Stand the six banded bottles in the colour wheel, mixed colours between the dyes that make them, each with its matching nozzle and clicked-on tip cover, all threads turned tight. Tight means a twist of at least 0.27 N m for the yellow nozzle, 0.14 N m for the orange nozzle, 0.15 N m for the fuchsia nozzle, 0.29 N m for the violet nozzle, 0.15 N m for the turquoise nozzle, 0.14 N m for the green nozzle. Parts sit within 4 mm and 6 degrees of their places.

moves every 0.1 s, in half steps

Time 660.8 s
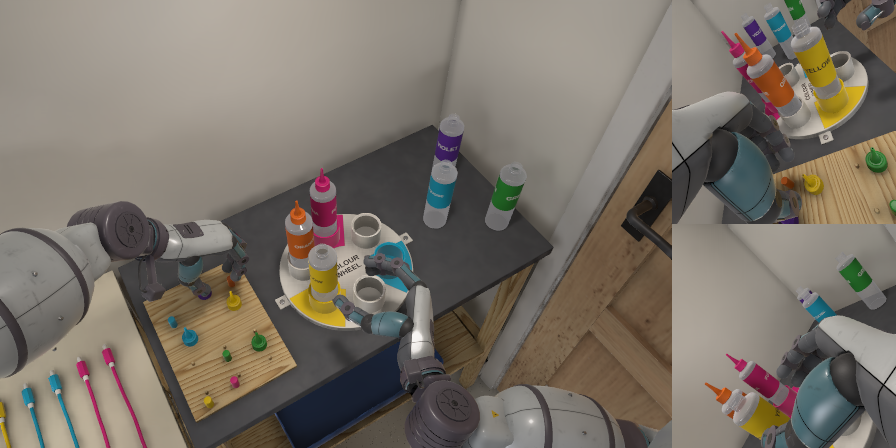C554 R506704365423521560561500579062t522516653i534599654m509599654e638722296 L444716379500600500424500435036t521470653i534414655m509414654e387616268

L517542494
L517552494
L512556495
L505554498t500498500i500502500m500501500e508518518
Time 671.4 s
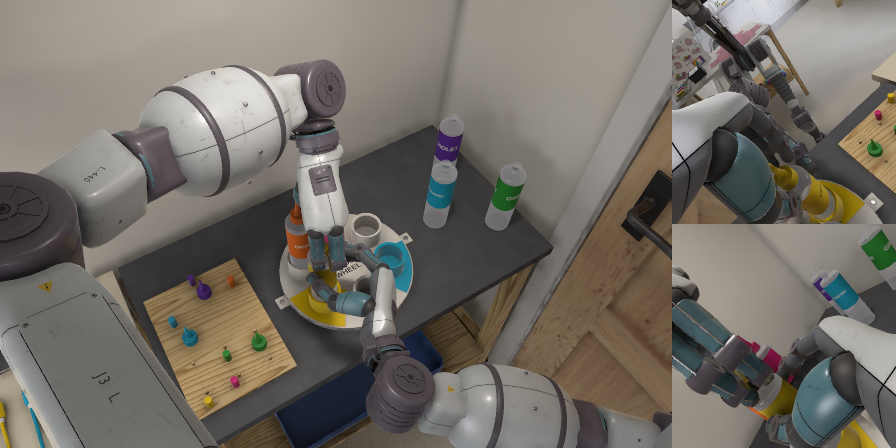C554 R493707375422521560561500579038t522530653i534588654m509589654e625722302 L490692379499600500473499596035t521469653i534415654m509415654e423610322

L498500499500458500500
L496498498500432500500e458502461
L497500496500416500500
L499498497498406499500e436502433
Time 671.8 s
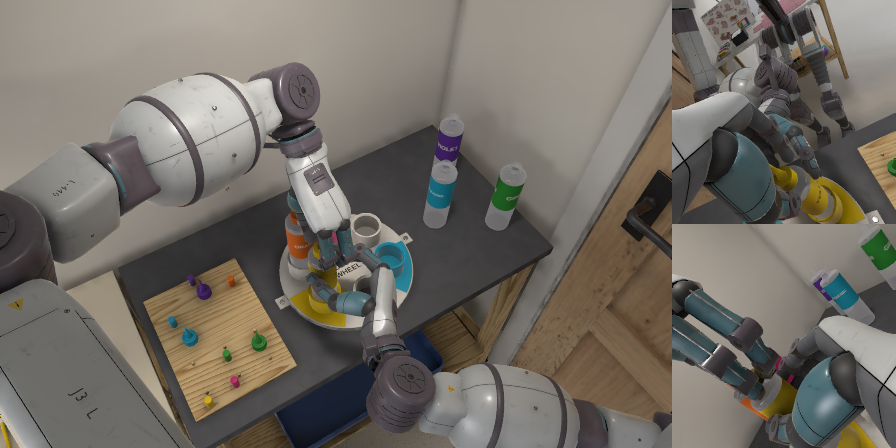C554 R493707375422521560561500579038t522530653i534588654m509589654e625722302 L490692379498600500437499578035t521470653i534415654m509415654e416610316

L500500496499404497500e437496429
L501498498501402498500
L501498498501402498500e440486419
L502498496501404498500
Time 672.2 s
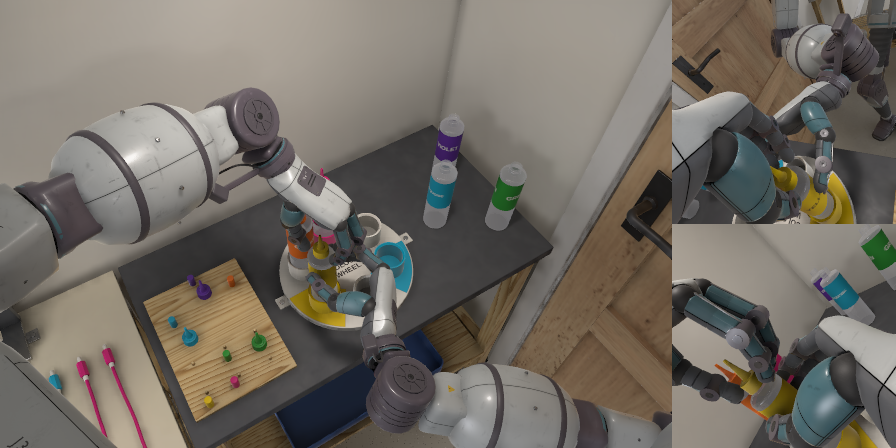C554 R493707375422521560561500579038t522530653i534588654m509589654e625722302 L490692379498600499404499529035t521470653i534415654m509415654e404608301

L502498496501406498500e457466429
L504498497502416496500
L504496500504426497500
L504500500501434498500e492448473
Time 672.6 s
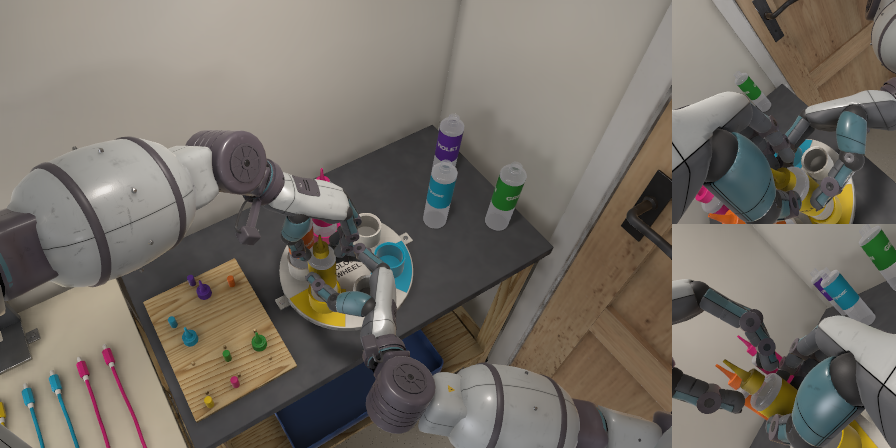C554 R493707375422521560561500579038t522530653i534588654m509589654e625722302 L490693378499600499407499463035t521470653i534415654m509415654e398601290

L504498500501442498500
L503498499500450500500
L503498499502454501500e507458495
Re498498499 L503500499502454501500e499488493
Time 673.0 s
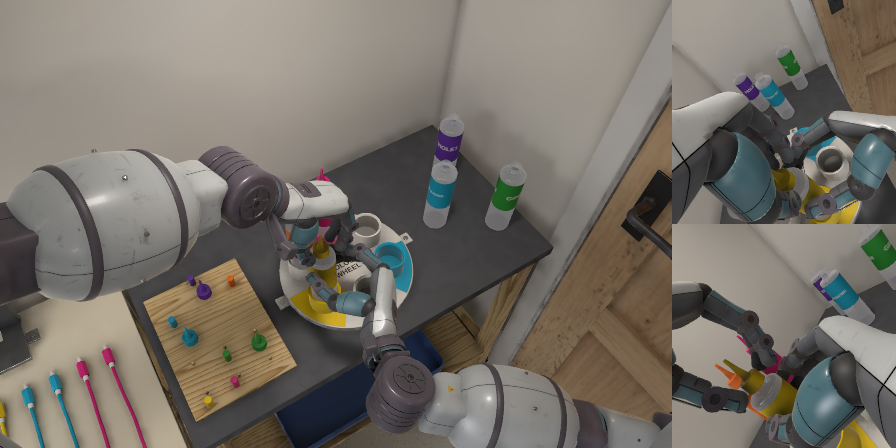C554 R493707375422520560561500579038t522530653i534588654m509589654e625722302 L491692379500600499427499431035t521470653i534415654m509415654e399590288

L501502498500450500500e489518487
L498502499500448500500
L499498502500446500500
L504500502500440500500
